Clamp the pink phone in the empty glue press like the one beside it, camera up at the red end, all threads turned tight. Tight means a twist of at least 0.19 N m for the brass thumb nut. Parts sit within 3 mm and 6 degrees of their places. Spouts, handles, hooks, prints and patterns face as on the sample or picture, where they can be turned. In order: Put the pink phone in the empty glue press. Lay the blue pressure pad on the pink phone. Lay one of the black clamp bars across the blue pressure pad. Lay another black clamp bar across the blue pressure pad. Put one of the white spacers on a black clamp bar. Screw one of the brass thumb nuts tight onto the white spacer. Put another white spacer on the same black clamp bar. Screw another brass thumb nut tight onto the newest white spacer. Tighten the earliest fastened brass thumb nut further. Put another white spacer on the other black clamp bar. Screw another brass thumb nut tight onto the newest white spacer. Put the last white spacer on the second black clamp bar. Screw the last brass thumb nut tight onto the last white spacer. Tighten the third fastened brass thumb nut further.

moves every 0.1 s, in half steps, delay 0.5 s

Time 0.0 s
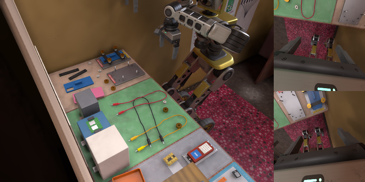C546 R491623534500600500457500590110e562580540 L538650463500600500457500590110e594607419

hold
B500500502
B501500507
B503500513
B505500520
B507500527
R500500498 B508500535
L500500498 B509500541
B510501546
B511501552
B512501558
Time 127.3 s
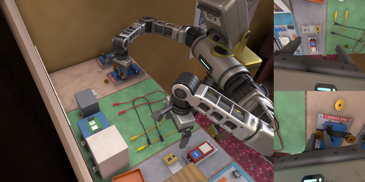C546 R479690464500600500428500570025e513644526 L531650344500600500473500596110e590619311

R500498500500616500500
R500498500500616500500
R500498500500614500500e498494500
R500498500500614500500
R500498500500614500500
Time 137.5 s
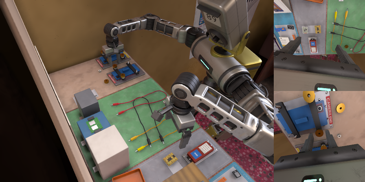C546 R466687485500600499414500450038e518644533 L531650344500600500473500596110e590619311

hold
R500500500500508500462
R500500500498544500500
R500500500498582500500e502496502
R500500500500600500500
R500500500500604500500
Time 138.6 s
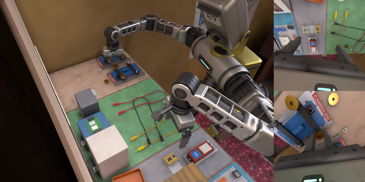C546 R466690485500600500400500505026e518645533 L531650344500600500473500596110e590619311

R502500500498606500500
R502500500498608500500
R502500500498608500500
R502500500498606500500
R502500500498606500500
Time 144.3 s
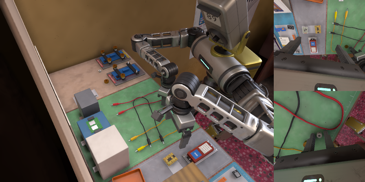C546 R535701422499600500549500587019e502650486 L531650344500600500473500596110e590619311

R491432513
R483416527
R466432553
R452458572
R441482585
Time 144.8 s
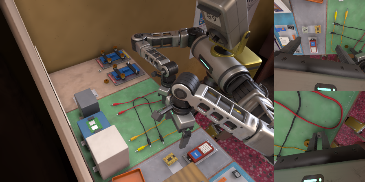C546 R535698422499600500549500587014e502649486 L531650344500600500473500596110e590619311

R440494588
R438502590
R439502588
R439500588
R440500588
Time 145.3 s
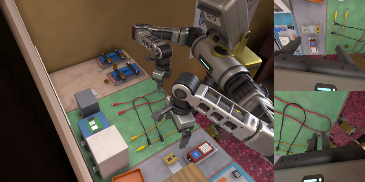C546 R527682434500600499549501587014e503641498 L531650344500600500473500596110e590619311

R440504588
R441508585
R455518567
R469526545
R486522522
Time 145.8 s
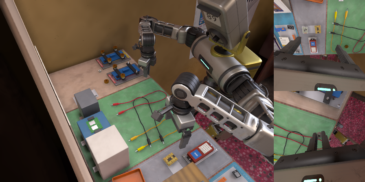C546 R510682458500600500549500587014e513643526 L531650344500600500473500596110e590619311

R495508507
hold
hold
R500504498
R500508498
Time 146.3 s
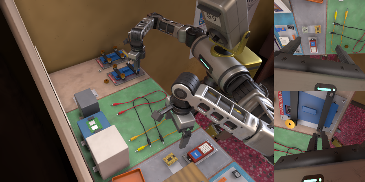C546 R498687475500600500549500587014e525646541 L531650344500600500473500596110e590619311

R500510500
R500512500
R500520500
R500524500
R500520500
R500514500
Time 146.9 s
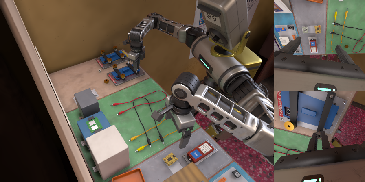C546 R498688475500600500549500587014e525646541 L531650344500600500473500596110e590619311

hold
hold
hold
hold
R500502500500500500516
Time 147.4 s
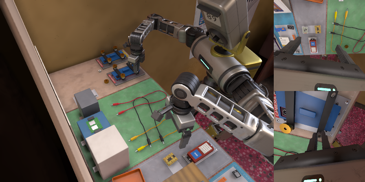C546 R498692475500600500549500587014e526647541 L531650344500600500473500596110e590619311

hold
hold
hold
R500490500e498492498
R500474500e498484500
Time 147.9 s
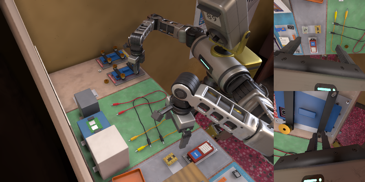C546 R498693475499600500549500587014e526648541 L531650344500600500473500596110e590619311

R509462485500492500500
R522456461502480500500
R532462437502468500500
R541480422500462498500
R547494413500458498500
R550500410500456500500
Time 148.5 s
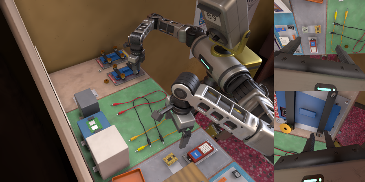C546 R498690475499600500549500587030e525645541 L531650344500600500473500596110e590619311

R548500409498456500500
R547500411498458500500e458494409
R547500411498458500500e465478408 Le500502500
R547500411500456500500e472470403
R549500412500456500500e478476400
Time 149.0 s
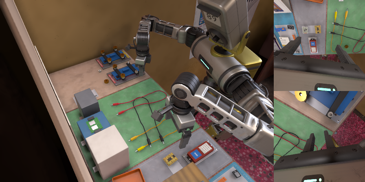C546 R507683459500600501523499597030e514644528 L531650344500600500473500596110e590619311

R549500412498456498500
R547502411498458498500
R547506411498458500500
R541518424500460500500
R528530446500466500500
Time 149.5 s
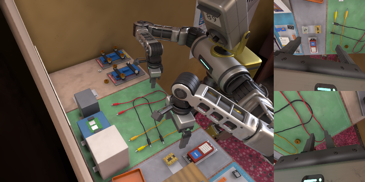C546 R521683433499600501478499598030e503640498 L531650344500600500473500596110e590619311

R516530470498478500500
hold
hold
hold
R500500500
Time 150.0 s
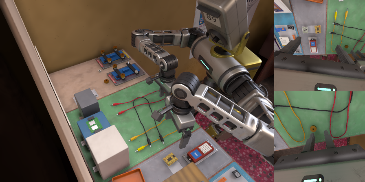C546 R533685412500600501446500584030e503640477 L531650344500600500473500596110e590619311

R500506500500500500509
R500528498
R500552498
R500558500
R500546500
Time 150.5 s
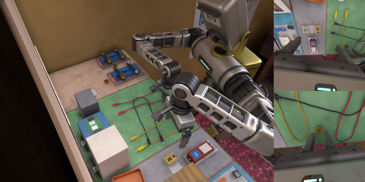C546 R535689409500600500438500579030e503642473 L531650344500600500473500596110e590619311

R500526500
hold
hold
hold
R500498500500500500461
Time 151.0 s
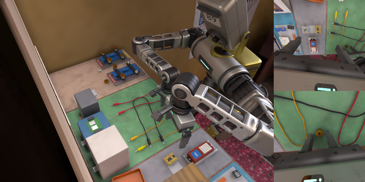C546 R535699408500600500438500579039e503648473 L531650344500600500473500596110e590619311

hold
R500500500
hold
R500490500
R500472500
R497448504500478500500
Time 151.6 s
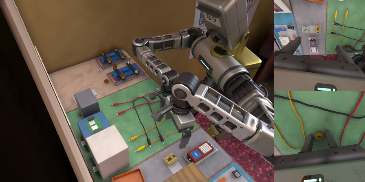C546 R535701408500600500438500579026e503649473 L531650344500600500473500596110e590619311

R493426513500442500500
R484424532500416502500
R471442556500408502500
R460466572502408500500
R456484581502408500500e501484592
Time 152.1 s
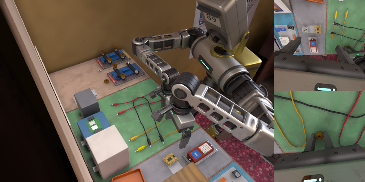C546 R534695409500600500434500575026e503646473 L531650344500600500473500596110e590619311

R456496583502406500500e507480601
R456500583502406500500e513492602
R454500583502406500500
R456500583502406500500
R456500583500406500500
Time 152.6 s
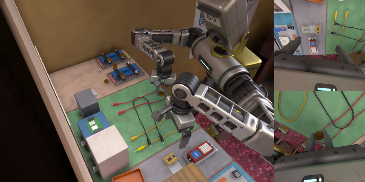C546 R526682423500600499400500504026e502640490 L531650344500600500473500596110e590619311

R455502585500406500500
R453500585500406502500
R454500583502404502500e547504576
R456502583502404502500
R456504583502406500500
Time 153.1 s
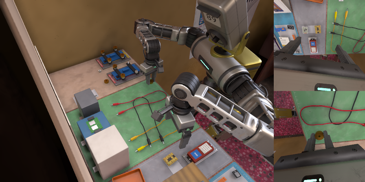C546 R516682443500600500426500433026e506641511 L531650344500600500473500596110e590619311

R462512572502414500500
R472524552500428500500
R482524529500452500500
R493514513500478502500
hold
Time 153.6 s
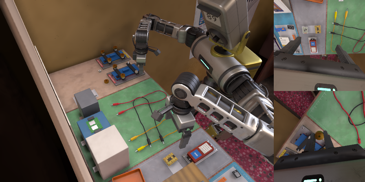C546 R502683468500600500510500401026e520644536 L531650344500600500473500596110e590619311

R500500498500498500500
hold
hold
R500504500
R500508498
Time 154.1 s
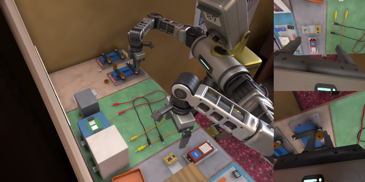C546 R498687476500600499546500411026e525646541 L531650344500600500473500596110e590619311

R502510498
R502510500502500500500
R500510502
R500510500
R500506500
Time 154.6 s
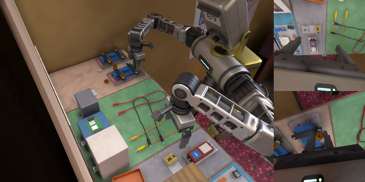C546 R498687475500600500546500411026e525646541 L531650344500600500473500596110e590619311

hold
hold
R500504498500546500500
R500504498500592500500e498496498
R500504498500610500500
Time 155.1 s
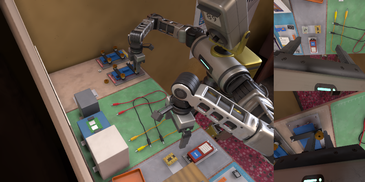C546 R498689475500600500546500411026e525647541 L531650344500600500473500596110e590619311

R500504498500612500500
R500504498500614500500
R500504498500614500500
R498504498500612500500e500494502
R498504498500612500500
R498504498500614502500
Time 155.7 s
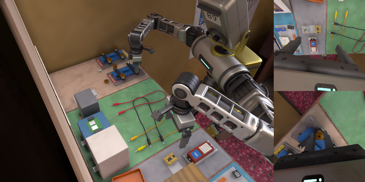C546 R498689475500600501496501400026e525646541 L531650344500600500473500596110e590619311

R498504498500614502500
R498504498500612500500
R498504498500612500500
R498504498500614502500
R498504498500614502500
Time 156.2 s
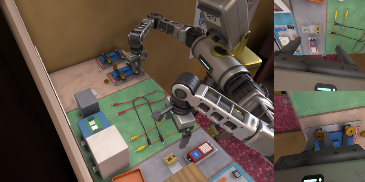C546 R498689475501600500413501451026e525646541 L531650344500600500473500596110e590619311

R498504500500612500500e500494500
R498504500500612500500
R498504500500614502500
R498504500500614500500
R498504500502614500500
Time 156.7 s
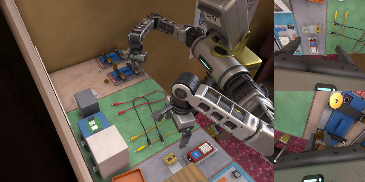C546 R498690475501600500419500558026e525646541 L531650344500600500473500596110e590619311

R498504500502614500500
R498504500500612500500
R500504500502612500500e500492502
R500504500502614500500
R500504500500614500500
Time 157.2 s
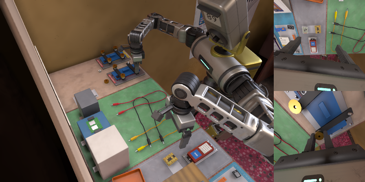C546 R498690475501600500507500600026e525646541 L531650344500600500473500596110e590619311

R500504500500612500500
R500502500500606500500
R500502500500568500500
R500502500500526500500
hold
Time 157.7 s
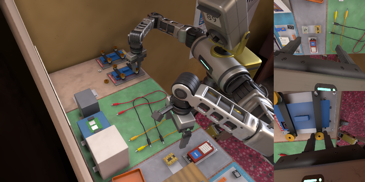C546 R498690475500600500584500555026e525645541 L531650344500600500473500596110e590619311

hold
R500502500500454500510
R498502500500408500500
R498502500502386500500
R500500498502386500500e498494500
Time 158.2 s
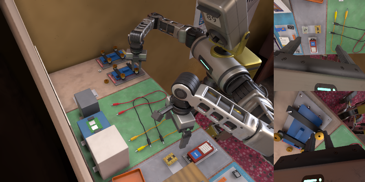C546 R498690475500600500599500488026e525646541 L531650344500600500473500596110e590619311

R500500498500386500500
R500500500500386498500
R500500500500386498500
R500500500500386500500
R500500500500384500500
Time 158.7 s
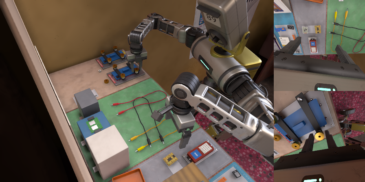C546 R498690475500600500587500549036e525646541 L531650344500600500473500596110e590619311

R500500500500384500500
R500500500500386500500e502496502
R500500500500386500500
R500500500500386500500
R500502500500386500500
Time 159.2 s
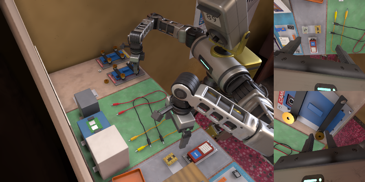C546 R498690475500600500502500600036e525646541 L531650344500600500473500596110e590619311

R500500500500386500500
R500500500500386500500
R500500500500386500500e500496500
R500500500500384500500
R500500500500384500500
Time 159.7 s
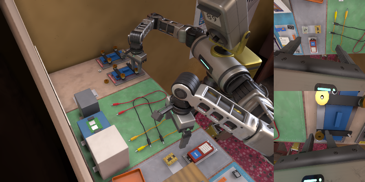C546 R498690475500600500414500551036e525646541 L531650344500600500473500596110e590619311

R500500500502386500500
R500500500502386500500
R500500500500386500500e500496500
R500500500500386500500
R500500500500386500500
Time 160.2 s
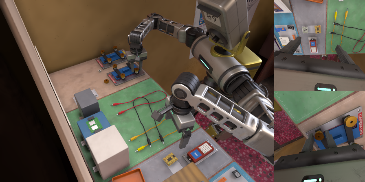C546 R498690475500600500413500451036e525646541 L531650344500600500473500596110e590619311

R500500500500386500500
R500500500500386500500
R500500500500384500500
R500500500500392498500e498496498
R500500500500432498500
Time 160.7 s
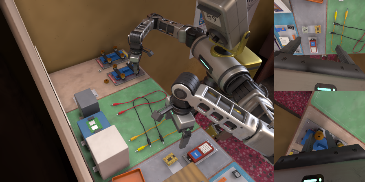C546 R498690475500600500488500401036e525646541 L531650344500600500473500596110e590619311

R500500500500474500500
hold
hold
R500500500500548500464
R500500500500594500500
